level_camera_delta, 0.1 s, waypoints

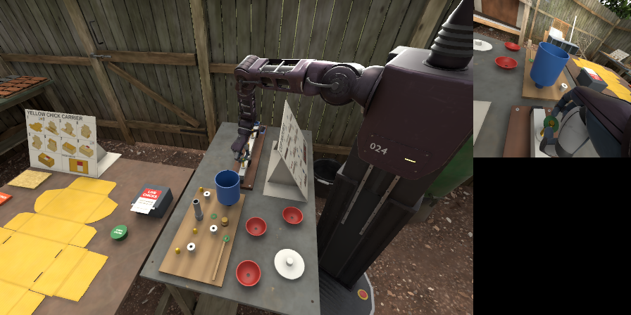R 14 654 744, 18 96 -19, -71 0 -70, 11, tips 13 22 91, 15 54 92, 5 38 53, -8 36 47, -18 35 43. Base. Camera 758, -2 65 76, 100 3 0

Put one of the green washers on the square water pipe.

R500504500500500500489t500504498i501494497m500500500r500499501l500499501 B500500500
